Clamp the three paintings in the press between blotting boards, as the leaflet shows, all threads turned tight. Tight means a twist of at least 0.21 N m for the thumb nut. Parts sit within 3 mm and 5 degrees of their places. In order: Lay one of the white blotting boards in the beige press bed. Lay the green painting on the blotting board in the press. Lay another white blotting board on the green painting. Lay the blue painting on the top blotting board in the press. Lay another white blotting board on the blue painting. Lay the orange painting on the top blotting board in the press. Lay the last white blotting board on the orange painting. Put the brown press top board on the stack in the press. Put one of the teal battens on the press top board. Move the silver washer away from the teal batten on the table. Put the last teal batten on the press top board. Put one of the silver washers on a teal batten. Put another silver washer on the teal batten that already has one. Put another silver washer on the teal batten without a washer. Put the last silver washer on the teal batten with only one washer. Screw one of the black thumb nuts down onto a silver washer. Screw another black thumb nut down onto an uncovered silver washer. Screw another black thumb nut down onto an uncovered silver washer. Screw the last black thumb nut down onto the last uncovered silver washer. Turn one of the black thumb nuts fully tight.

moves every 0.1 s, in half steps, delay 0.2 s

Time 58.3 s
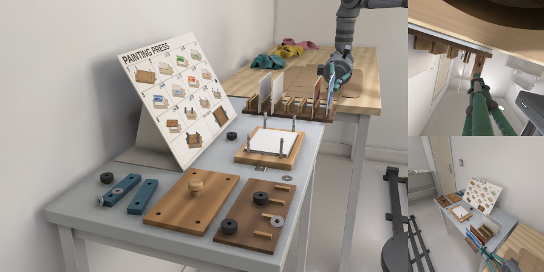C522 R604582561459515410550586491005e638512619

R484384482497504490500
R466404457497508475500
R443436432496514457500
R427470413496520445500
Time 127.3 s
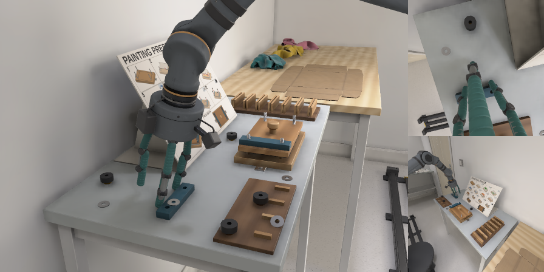C522 R476599425476597510488487598069e539491408

R503480494499500496464
R508460487497500492500
R522452469491500479500
R539456451486500468500
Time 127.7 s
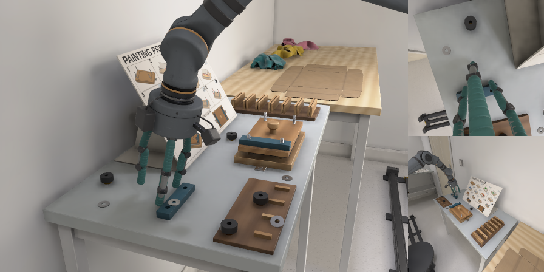C522 R477595423479597509488489599064e540489407

R535470450486500470500
R525484463491500477500
R515496482496500487500
hold
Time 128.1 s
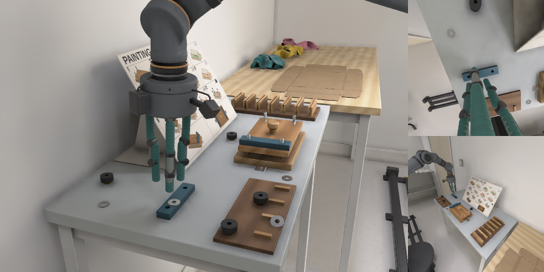C522 R483588414498600500486500599033e538491405

hold
hold
R500502500500478500500
R500504500500456500500
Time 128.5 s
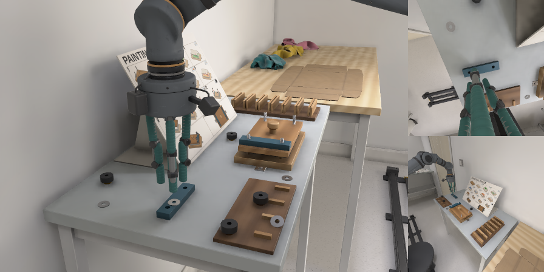C522 R484588413500600499486501599033e538492405

R500506500500438500500
R500506500500428500500
R500506500500424500500
R500508500500428500500
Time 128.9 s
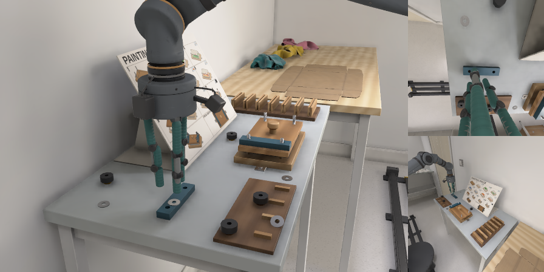C522 R484589413500600499453501588033e538492405

R500522500500444500500
R502538500500462500500
R502542500500480498500
R500532500500494500500
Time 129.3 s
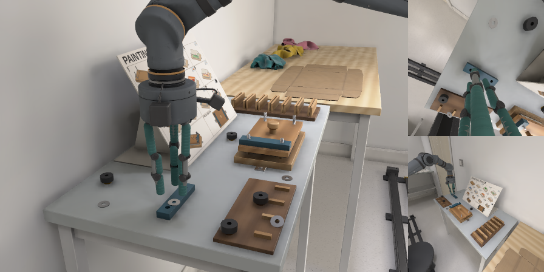C522 R484593414500600499418501558033e537494406

R500516500
R500504500
hold
hold
